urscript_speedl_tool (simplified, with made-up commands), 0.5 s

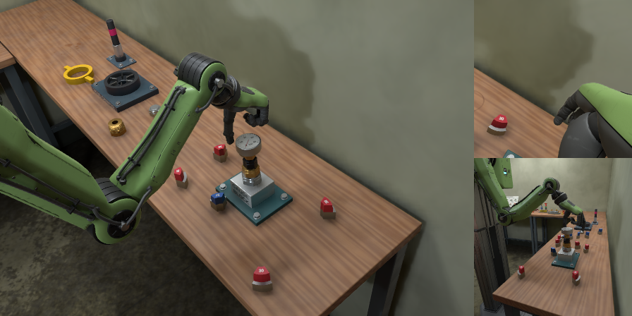R -33 584 750, -5 100 4, 78 1 62, 49, tips 15 3 124, 15 90 125, 6 44 74, -10 41 66. Camera 1598, -6 66 75, 100 9 0

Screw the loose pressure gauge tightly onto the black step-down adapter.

speedl(in_tool([-0.065, 0.098, -0.004, -0.01, -0.12, 0.07]), a=5)
rq_move(125)
set_thumb([-0.003, 0.002, 0.000])
set_index([0.000, 0.000, 0.000])
set_middle([0.000, 0.000, 0.000])
set_ring([0.000, 0.000, 0.000])
